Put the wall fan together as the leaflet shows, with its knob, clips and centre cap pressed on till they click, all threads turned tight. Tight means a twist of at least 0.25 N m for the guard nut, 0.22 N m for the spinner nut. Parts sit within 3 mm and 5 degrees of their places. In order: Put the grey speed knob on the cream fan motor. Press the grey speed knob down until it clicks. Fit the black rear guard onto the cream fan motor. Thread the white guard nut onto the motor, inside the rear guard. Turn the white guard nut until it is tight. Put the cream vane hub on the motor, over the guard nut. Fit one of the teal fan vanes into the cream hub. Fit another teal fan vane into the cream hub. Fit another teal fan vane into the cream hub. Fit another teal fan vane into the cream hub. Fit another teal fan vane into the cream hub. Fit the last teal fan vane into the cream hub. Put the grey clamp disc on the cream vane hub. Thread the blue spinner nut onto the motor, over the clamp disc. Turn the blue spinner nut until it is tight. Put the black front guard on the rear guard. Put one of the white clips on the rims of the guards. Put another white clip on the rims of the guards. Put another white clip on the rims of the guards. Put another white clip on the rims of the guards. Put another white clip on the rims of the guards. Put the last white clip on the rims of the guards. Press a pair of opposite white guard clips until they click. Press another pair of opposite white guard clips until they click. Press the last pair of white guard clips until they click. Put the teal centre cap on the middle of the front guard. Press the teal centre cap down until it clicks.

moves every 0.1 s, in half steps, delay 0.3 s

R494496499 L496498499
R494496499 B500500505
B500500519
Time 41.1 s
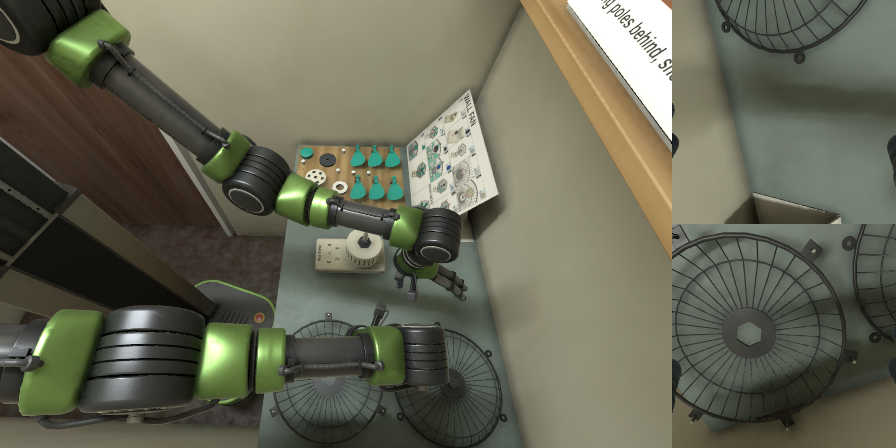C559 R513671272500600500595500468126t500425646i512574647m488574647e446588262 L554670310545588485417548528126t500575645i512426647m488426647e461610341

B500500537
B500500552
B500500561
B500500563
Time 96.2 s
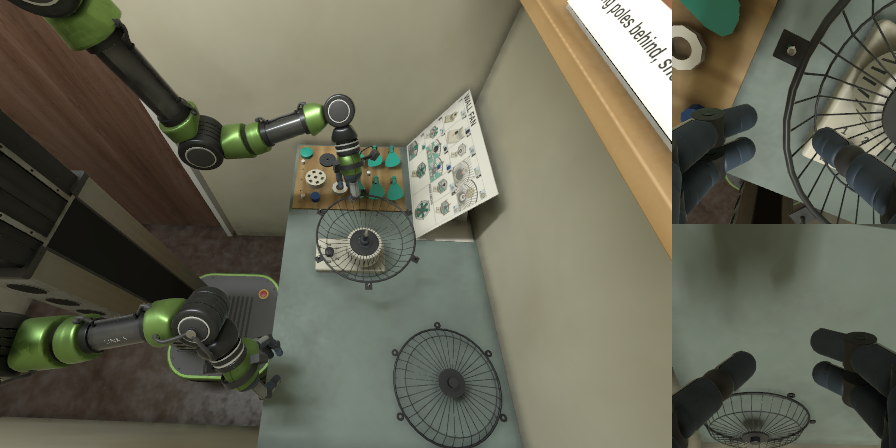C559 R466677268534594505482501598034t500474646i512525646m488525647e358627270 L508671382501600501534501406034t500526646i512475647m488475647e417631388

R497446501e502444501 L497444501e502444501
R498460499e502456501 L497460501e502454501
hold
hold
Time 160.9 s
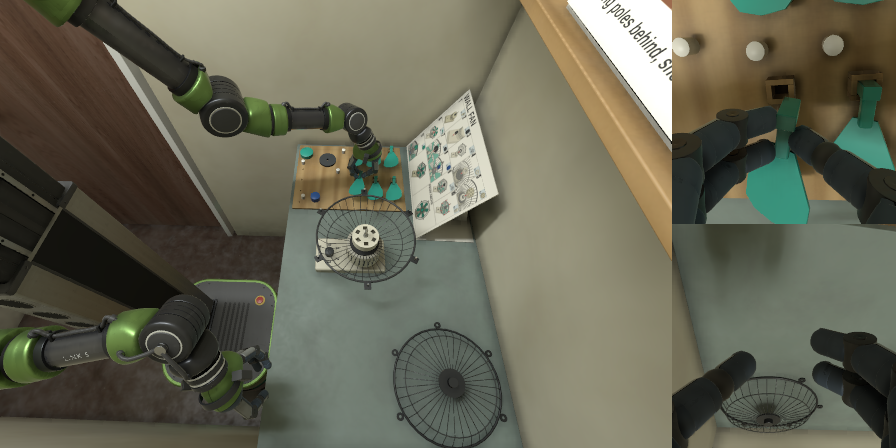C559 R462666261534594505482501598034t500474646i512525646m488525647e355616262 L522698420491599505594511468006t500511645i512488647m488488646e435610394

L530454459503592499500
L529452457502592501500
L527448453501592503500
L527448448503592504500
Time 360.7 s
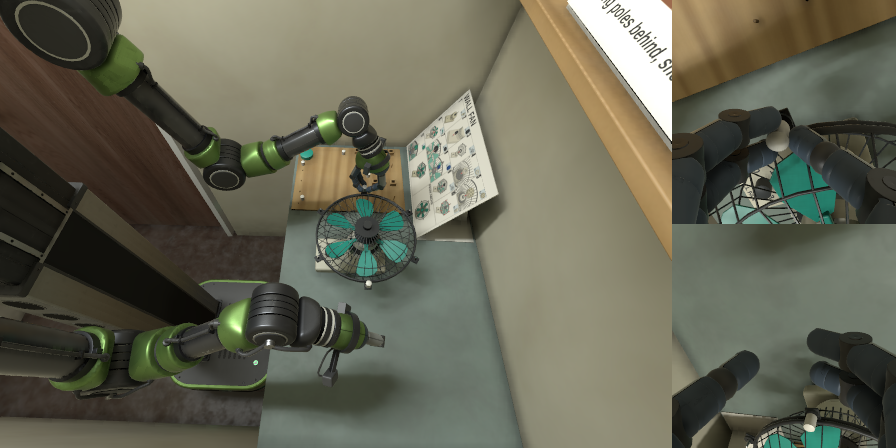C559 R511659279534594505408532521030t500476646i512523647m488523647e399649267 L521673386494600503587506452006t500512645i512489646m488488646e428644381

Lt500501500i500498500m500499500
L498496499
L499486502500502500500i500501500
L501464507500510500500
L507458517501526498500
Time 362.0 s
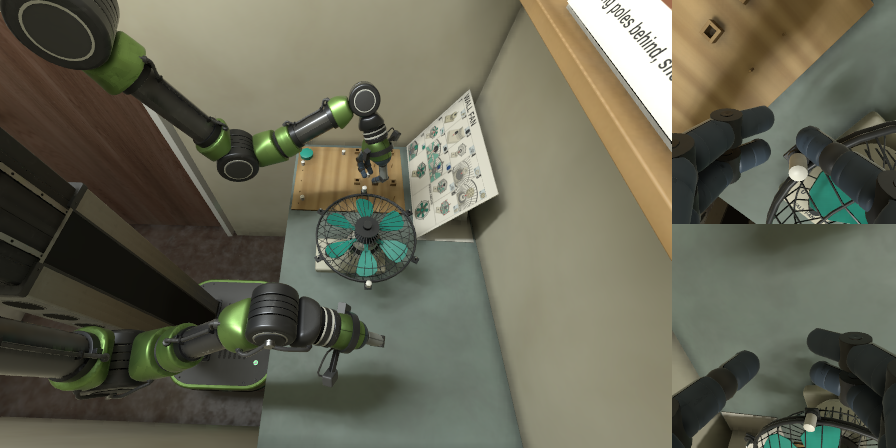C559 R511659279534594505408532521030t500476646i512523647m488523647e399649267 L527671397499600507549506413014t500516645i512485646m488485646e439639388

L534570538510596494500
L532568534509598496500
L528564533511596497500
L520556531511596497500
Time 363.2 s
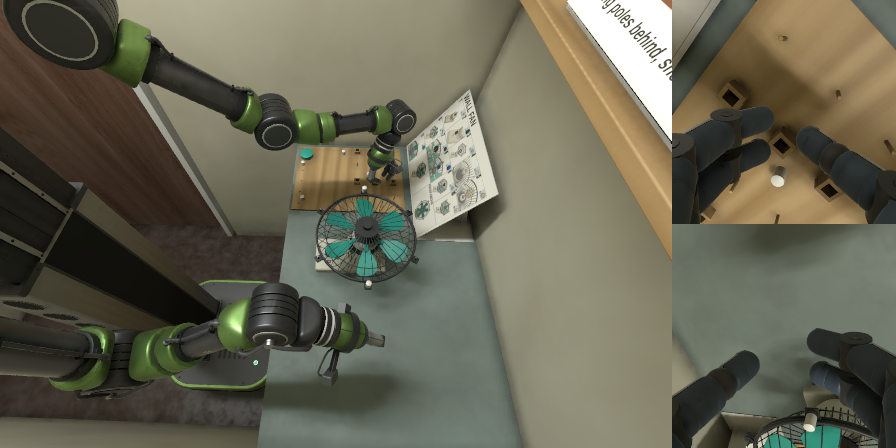C559 R511659279534594505408532521030t500476646i512523647m488523647e398649267 L538697416518598507413520454014t500516645i512485646m488485646e462621396

L481498542510594507500
L478496543509594509500
L477496544506596510500
L474498541503596513500
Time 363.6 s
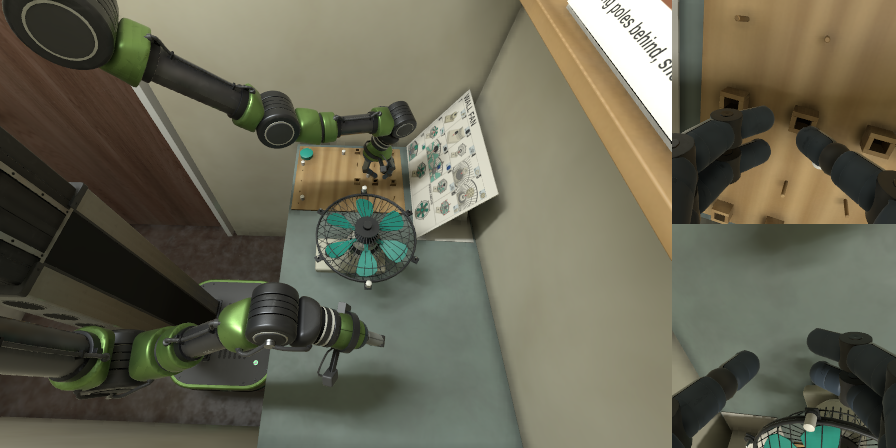C559 R511659279534594505408532521030t500476646i512523647m488523647e398649267 L536699422519598502402519506014t500516645i512485646m488485646e462621396

L471502535503596513500
L470504527501588512500
L474506520500574509500
L479504514501554507500
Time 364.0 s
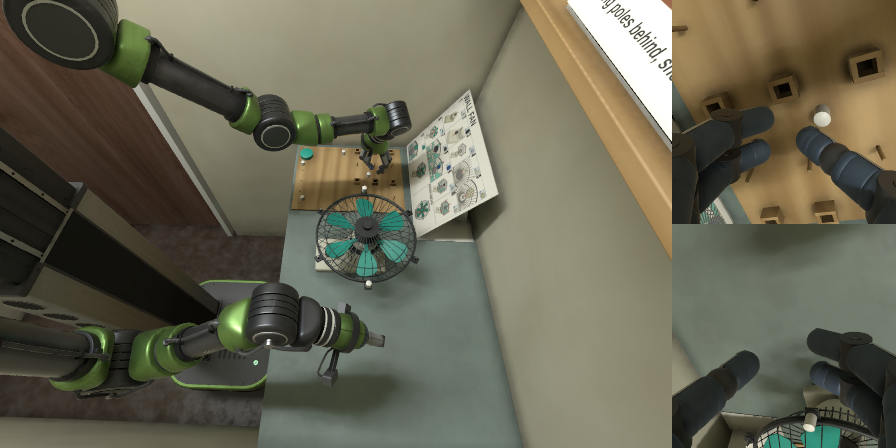C559 R511659279534594505408532521030t500476646i512523647m488523647e399649267 L533699429513599496418513555014t500516645i512485646m488485646e458624396

L487502507500532504500
L492500503
hold
hold
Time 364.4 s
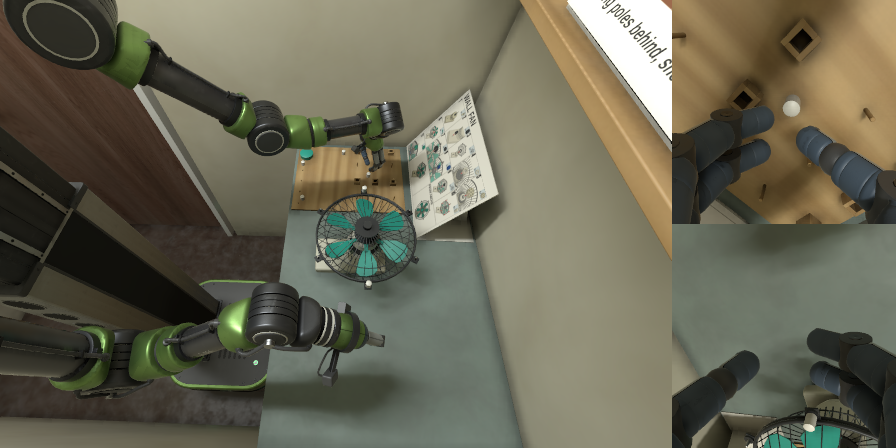C559 R511659279534594505408532521030t500476646i512523647m488523647e399649267 L529700432506600492445510583014t500516645i512485646m488485646e454628396

hold
L496524498501500498500t500502500i500497500m500498500
L497550496
L497564496
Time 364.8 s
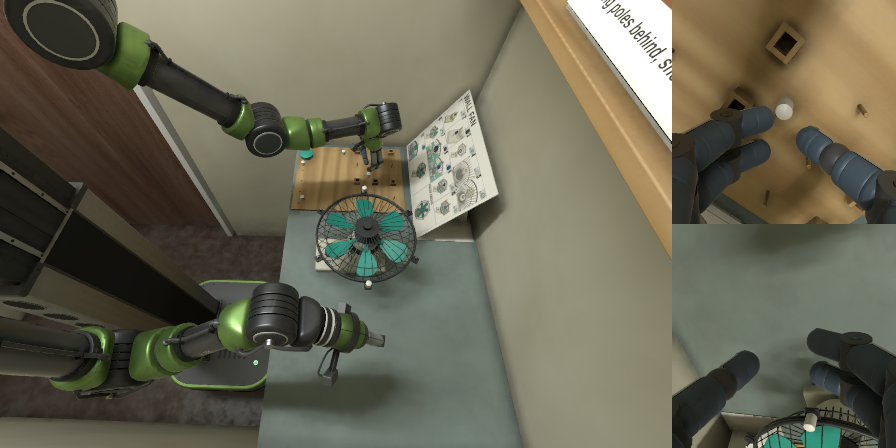C559 R511659279534594505408532521030t500476646i512523647m488523647e399649267 L529700433504600492448509585014t500516645i512485646m488485646e454628396

L499558497
L498538499
hold
hold
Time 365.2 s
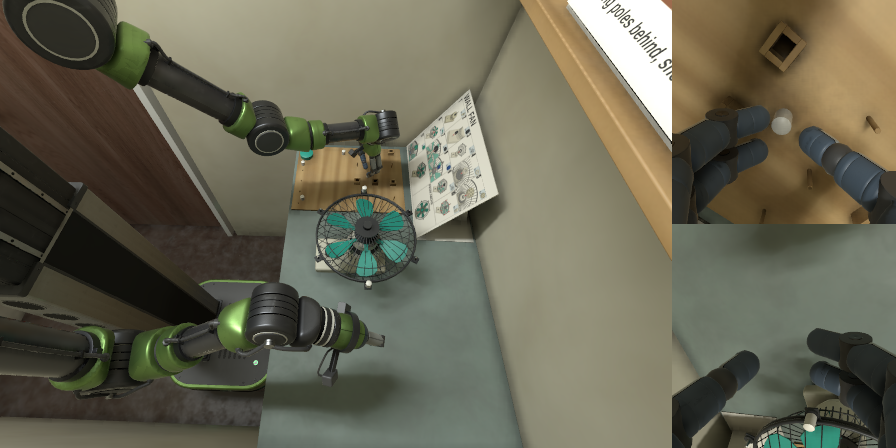C559 R511659279534594505408532521030t500476646i512523647m488523647e399649267 L529708432505600492448509585018t500518645i512483646m488483646e456626396

hold
L496498498
hold
Lt500496500i500505500m500504500
hold
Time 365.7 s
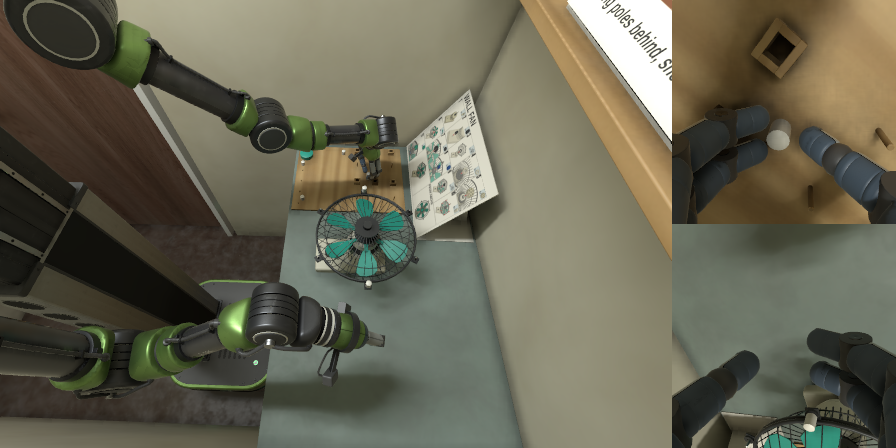C559 R511659279534594505408532521030t500476646i512523647m488523647e399649267 L529711433505600492448509585018t500518645i512482646m488483646e457625396

Lt500496500i500505500m500504500
Lt500496500i500505500m500504500
Lt500496500i500505500m500504500
Lt500496500i500505500m500504500
Lt500501500i500505500m500505500
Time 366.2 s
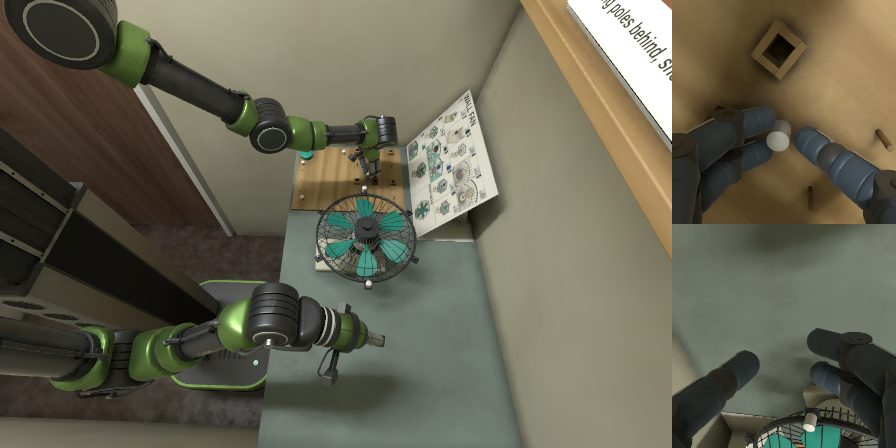C559 R511659279534594505408532521030t500476646i512523647m488523647e399649267 L529711432505600492448509585010t500514645i512487647m488487646e457626396

Lt500497499i500502499m500502499
L496486494500504500500
L489466486500510500500t500494498i500502499m500502499
L482448470500520500500
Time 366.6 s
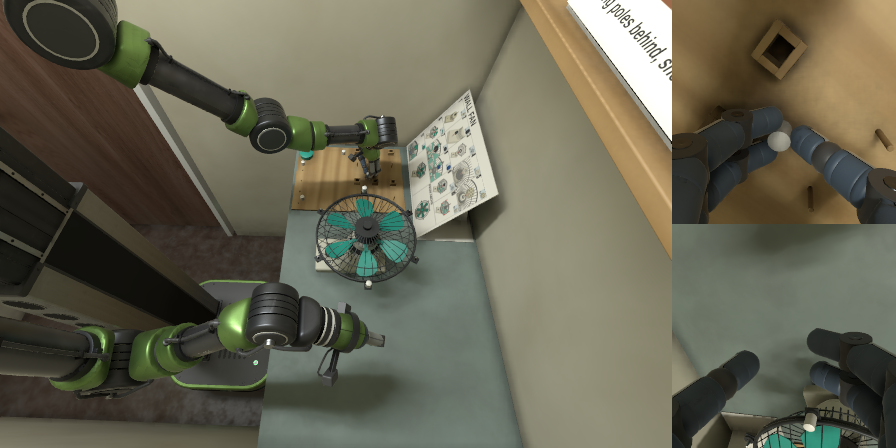C559 R511659279534594505408532521030t500476646i512523647m488523647e399649267 L529711432505600492448509585005t500513646i512491647m488490647e457626396

L470438453500530500500t500496499i500503499
L462436438500538500500
L455438430500544500500
L453440426500546500500
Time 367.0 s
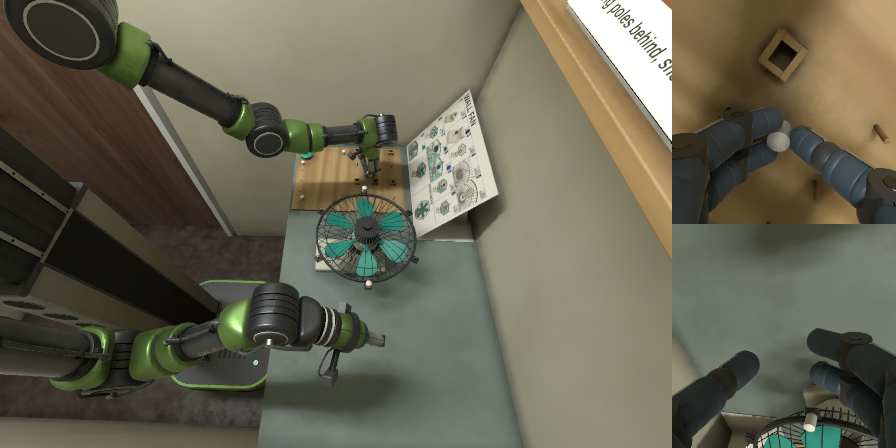C559 R511659279534594505408532521030t500476646i512523647m488523647e399649267 L528706430505600492454509588004t500511645i512491647m488489647e450631393

L451442425500546500500
L448444426499546502500
L448444426499548502500
L446446425499548502500
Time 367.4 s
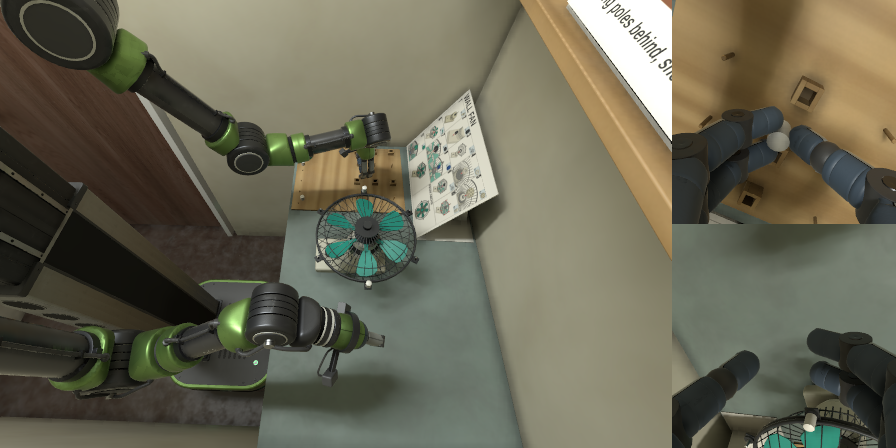C559 R511659279534594505408532521030t500476646i512523647m488523647e399649267 L521696419503600491476509597004t500511646i512491647m488489647e438640386

L445446424500546500500
L445446424500546500500
L444444426500546500500
L444444426499546502500
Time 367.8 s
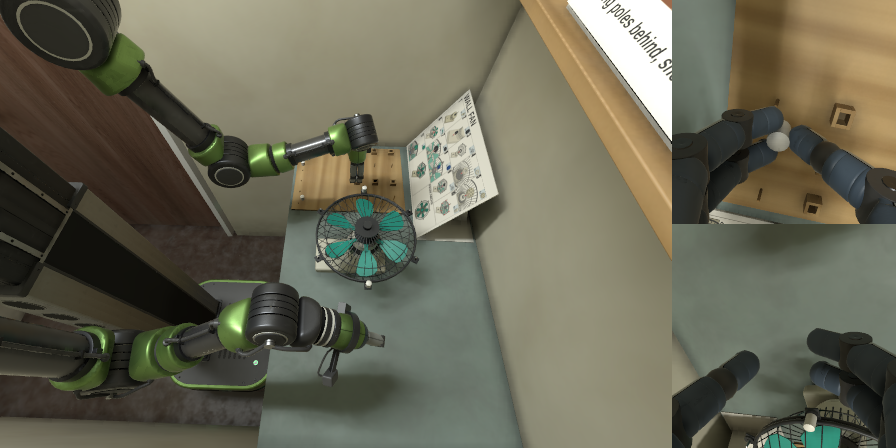C559 R511659279534594505408532521030t500476646i512523647m488523647e399649267 L513687407500600491502509600004t500511646i512491647m488489647e427644381

L446446425499546502500
L450448427499546502500
L455452430498546499500
L457456431498546499500
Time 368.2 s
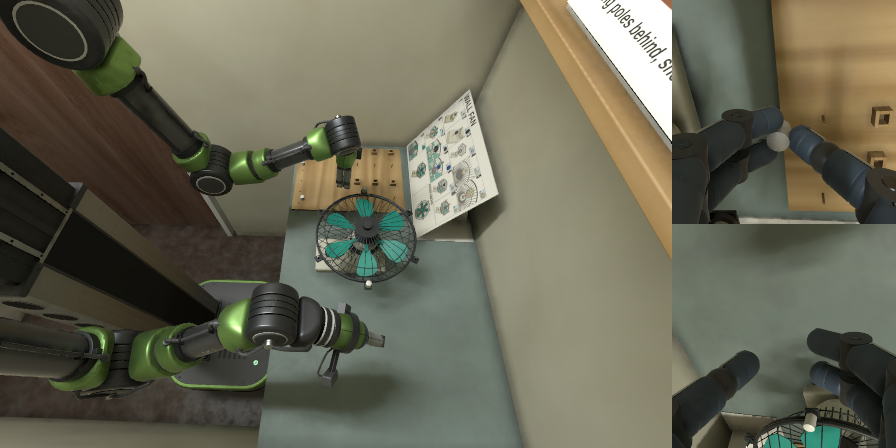C559 R511659279534594505408532521030t500476646i512523647m488523647e399649267 L504679395498600491527509596004t500511646i512491647m488489647e417647378

L460460430498546499500
L463464427499546502500
L465468424499546502500
L468474427499540502500
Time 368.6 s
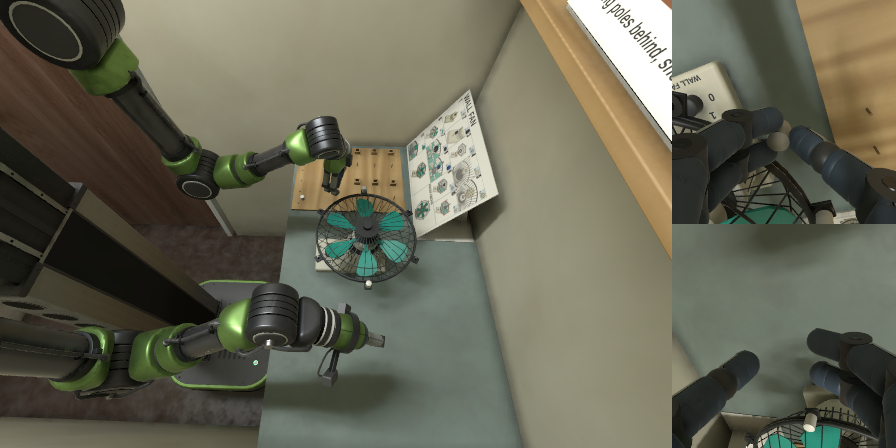C559 R511659279534594505408532521030t500476646i512523647m488523647e399649267 L497671384496600492550509586004t500511646i512491647m488489647e410648376

L473478434500534500500
L480484451498524499500
L488492471
L493496487
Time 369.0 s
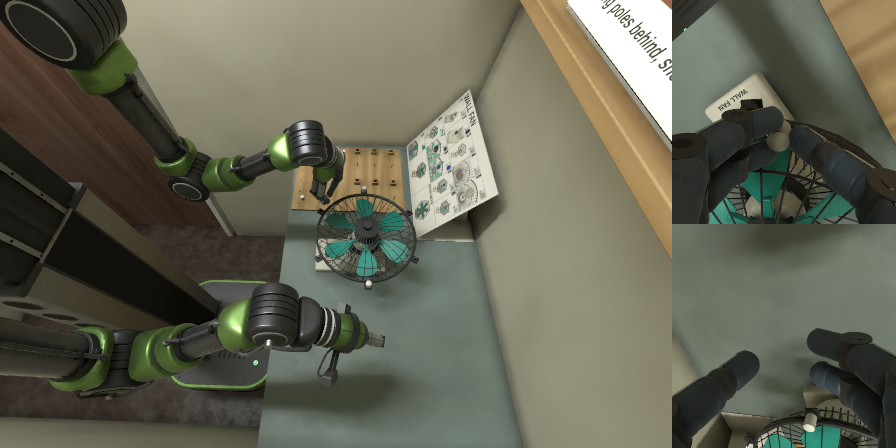C559 R511659279534594505408532521030t500476646i512523647m488523647e399649267 L492666372494600494569509571004t500511646i512491647m488489647e407649375

hold
hold
hold
L497500501
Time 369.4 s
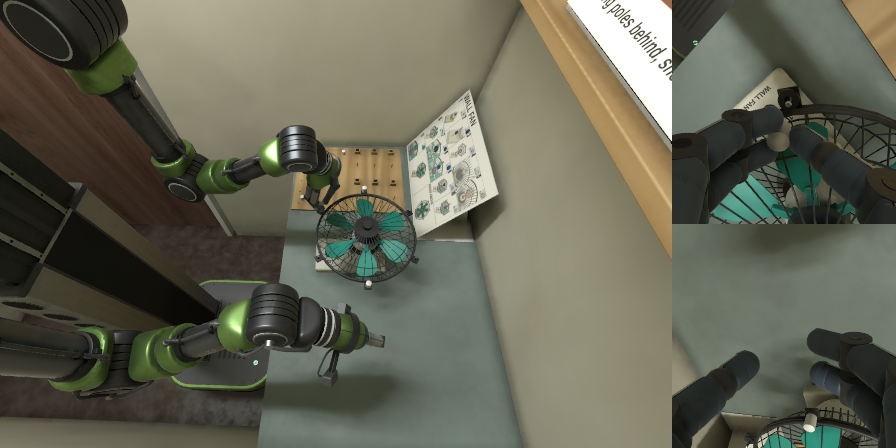C559 R511659279534594505408532521030t500476646i512523647m488523647e399649267 L490665367493600494575509565004t500511646i512491647m488489647e406649375

L496504503
L495508504498500499500
L495512506
L495512506497500496500
L495514506
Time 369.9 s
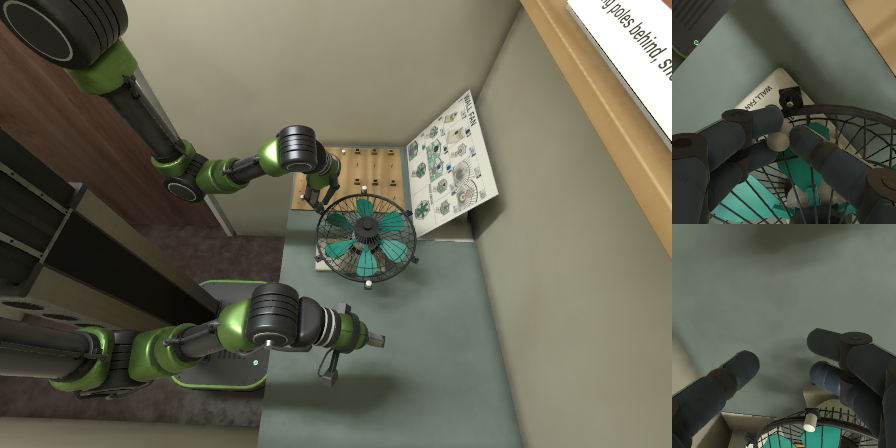C559 R511659279534594505408532521030t500476646i512523647m488523647e399649267 L490666368493600493575509565004t500511646i512491647m488489647e406649375

L495514506497500496500
L494512508497500496500
L494512508
L497510505
